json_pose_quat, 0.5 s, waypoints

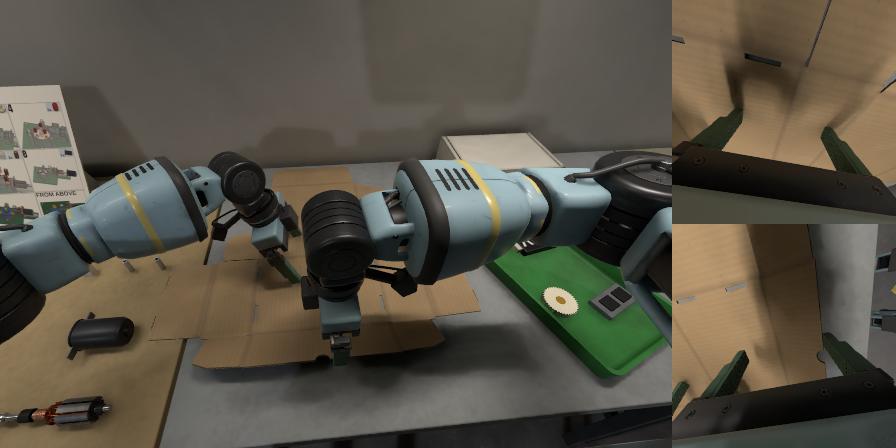R 390 -27 58, 3 0 -100, -100 -2 -3, 104. L 563 42 17, 0 -34 -94, 100 0 0, 109. Base. Head -5 46. Camera 175 -7 497, 69 -6 -72, -9 -100 0
{"right": {"position": [0.390, -0.027, 0.058], "rotation": [0.011, -0.713, 0.701, -0.014], "gripper": 0.104}, "left": {"position": [0.563, 0.042, 0.017], "rotation": [0.124, 0.697, 0.696, -0.123], "gripper": 0.109}, "base": [0.000, 0.000, 0.000], "head": [-0.088, 0.804]}

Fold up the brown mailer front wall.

{"right": {"position": [0.381, -0.033, 0.056], "rotation": [0.024, -0.708, 0.706, -0.021], "gripper": 0.100}, "left": {"position": [0.561, 0.041, 0.003], "rotation": [0.125, 0.696, 0.697, -0.118], "gripper": 0.110}}
